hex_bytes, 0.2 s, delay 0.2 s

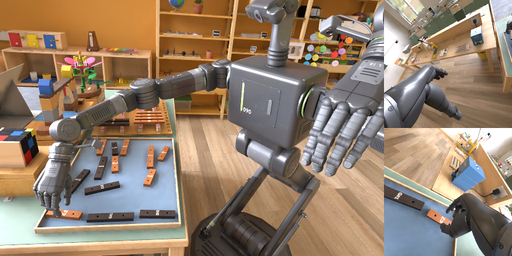R -337 543 541, 1 100 1, -7 1 -100, 17, tips 15 24 124, 15 69 125, 6 43 74, -10 41 66, -21 39 60. L 227 184 333, 0 100 0, 76 0 65, 96, tips 15 12 123, 21 -106 124, 4 -106 125, -13 -107 122, -28 -104 102. Base. Camera 586, 3 44 90, 100 -7 0

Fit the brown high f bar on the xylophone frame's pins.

7FE80789E800800800D448008008008008008008008008008008008008008008008038047FE800800800000800800800800800800800800800800800800800800800800800800
